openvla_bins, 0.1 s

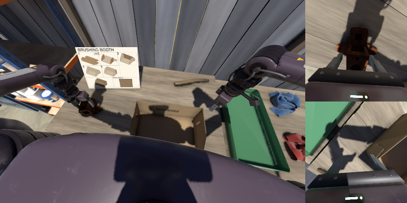R 350 14 556, 2 49 87, -76 58 -31, 84. L -451 29 687, 2 60 80, 99 -12 7, 84. Base. Camera 680, 0 -50 -87

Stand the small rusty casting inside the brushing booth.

128 128 128 128 128 128 195 128 129 129 128 128 128 101 128 128 128
